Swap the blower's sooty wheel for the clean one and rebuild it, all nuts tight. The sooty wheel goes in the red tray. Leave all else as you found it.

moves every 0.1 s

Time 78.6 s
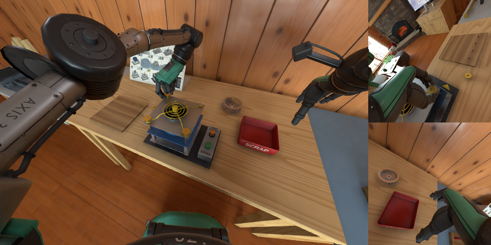C549 R591564324500600500562500579096t515488623i521606624m504606625r487607622l472604602e632533242 L485578364499600500582500557018t515471624i524438625m506436625r490457556l478458551e466520305 E504541

Lt501496499i499502499m500502499
Lt499500500i501500500m500500499
L500500500500501500500t499501500i500499500m500499500
L500500500500502500500t499501500i500499500m500498500
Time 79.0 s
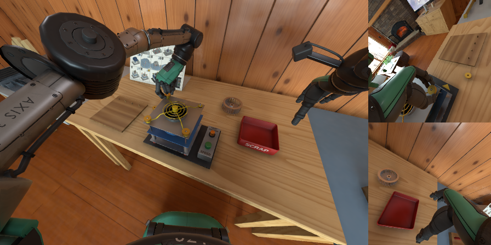C549 R591564324500600500562500579096t515488623i521606624m504606625r487607622l472604602e632533242 L485578364499600500583500556021t515472624i525437626m506436625r490457556l478458551e466520305 E504541

L500500500500507500500t500502500i500498500m500497501
L500500500500514500500t500504500i500496500m500496500
L500499500500529500500t500505500i499493500m500495500r500502504l500502504
L500499500500544500500t500503500i499495500r500501503l500501503
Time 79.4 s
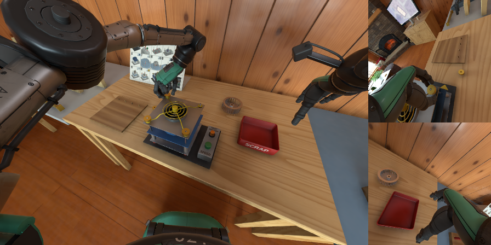C549 R591564324500600500562500579096t515488623i521606624m504606625r487607622l472604602e632533241 L485579364500600500596500526031t514476624i524431626m506430625r490458558l478459553e461515305 E504541

L499498499500552500500r500502507l501502506
L499499499500554501500t501501500r500501504l500500503e457479495
L500499499500554501500r500500504l500500503
L501500500500554500500r500500502l500500502
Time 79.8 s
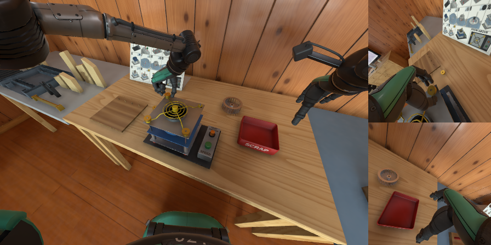C549 R591563324500600500562500579096t515488623i521606624m504606625r487607622l472604602e632533242 L485578364500600500590500457033t515477624i524429626m506429625r490459563l478460557e443505303 E504541

L500499500500555500500r500500502
L500499499500555501500e451494485
L499500498500554501500r500500502l500500501
L499500499500554500500r500501501e455505483
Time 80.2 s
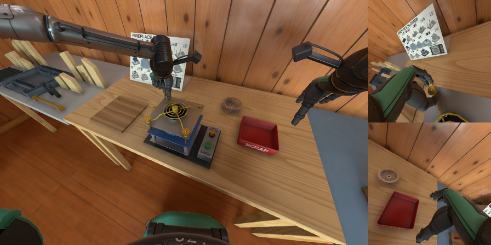C549 R591564324500600500562500579096t515488623i521606624m504606625r487607622l472604602e632533242 L485579364499600500520500402033t515477624i524429626m506429625r490459565l478460559e423503297 E504541

L499501500500551500500r500501501l501501501
L499500501500548500500
L499500501500545500500e475516491
L498500501500541499500
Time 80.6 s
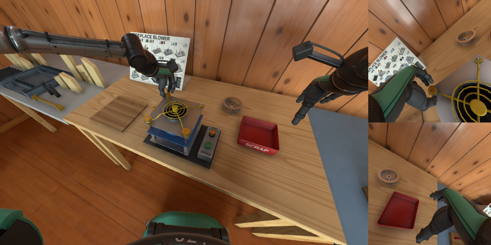C549 R591563324500600500562500579096t515488623i521606624m504606625r487607622l472604602e632533241 L485578363498600500451500413033t515477624i524429626m506429625r490460566l479461559e409508292 E504541

L499500501499539499500
L499502501499539500500e492537505
L499502501499541500500e497548509
L498502501499544500500e508547513
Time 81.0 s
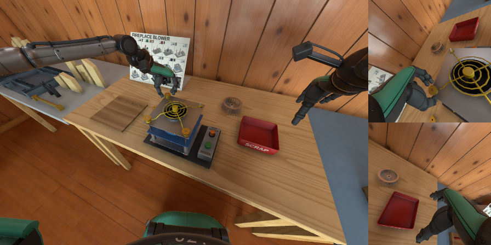C549 R591563324500600500562500579096t515488623i521606624m504606625r487607622l472604602e632533242 L485578364499600501414499449033t515477624i524429626m506429625r490460566l479461559e406522293 E504541

L498501500499548500500
L500501499499552500500
L501502499499555501500
L502501499499555501500
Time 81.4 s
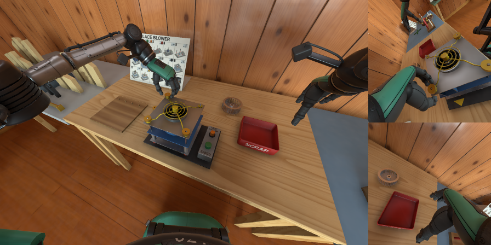C549 R591564324500600500562500579096t515488623i521606624m504606625r487607622l472604602e632533242 L485579364500600501405499533033t515477624i524429626m506429625r490460566l479461559e419532302 E504541

L502501499499551501500e564495520
L501501499499546501500
L500499499500534501500
L501498498500517502500
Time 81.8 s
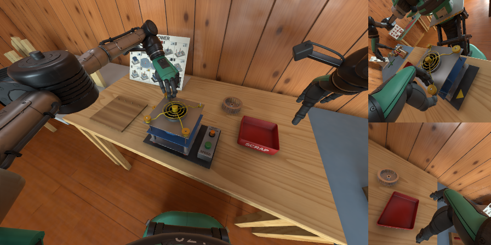C549 R591563324500600500562500579096t515488623i521606624m504606625r487607622l472604602e631533241 L485578363501600500439501579033t515477624i524429626m506429625r490460566l479461559e444531308 E504541

L499498499500505502500
L499499500
hold
hold
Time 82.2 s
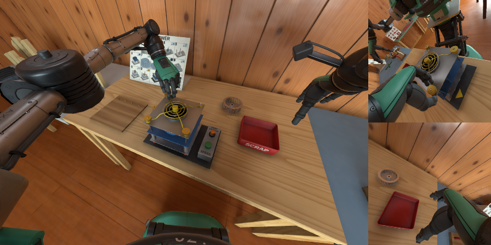C549 R591563324500600500562500579096t515488623i521606624m504606625r487607622l472604602e632533241 L485578364500600500440500580033t515477624i524429626m506429625r490460566l479461559e448530308 E504541

Lt500496500i500506500m500504500
hold
L500500500500499500500t500496500i500506500m500504500
Lt500496500i500506500m500504500
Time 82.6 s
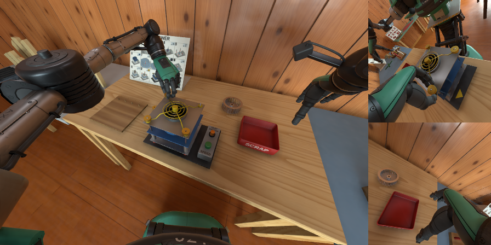C549 R591563324500600500562500579096t515488623i521606624m504606625r487607622l472604602e632533242 L485578364500600500440500580024t515473624i524435626m506433625r490460566l479461559e448530308 E504541

L500500500500499500500i500501499m500504500
L500500500500497500500t500497500i499500499m500504500
L499500500500491500500t499500500i499503499m499500500
L499500501500482500500t500494499i499507499m500502499r500500499l500500499
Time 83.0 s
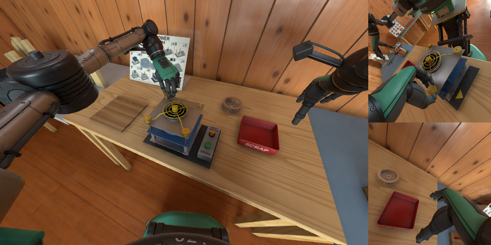C549 R591563324500600500562500579096t515488623i521606624m504606625r487607622l472604602e632533241 L485578364499600500435500576022t515472624i524435625m506436625r490460566l479461559e444531308 E504541

L499500501500467499500t501488497i499510498m500504498r500500497l500500497e449500492
L499499500501453499500t502484495i498512497m500507497
L499499500501446499500r500500497l501500497
L499499500500444498500t503485496i498512497m500507498r500500497l501499498e443494475
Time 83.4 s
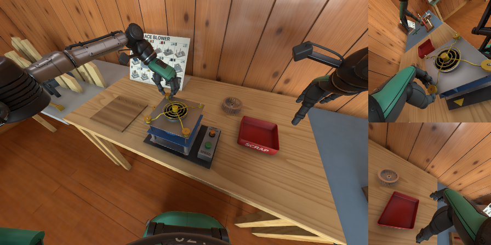C549 R591563324500600500562500579096t515488623i521606624m504606625r487607622l472604602e632533242 L485579364498600500403498524018t514469624i524436626m506437624r490460563l479461556e420531302 E504541

L499498500500446498500t504485496r500500497l501499498
L500498500501449498500r500500497l500500498
L500499500501452498500r500500497l500500498e477481483
L500498500501456499500
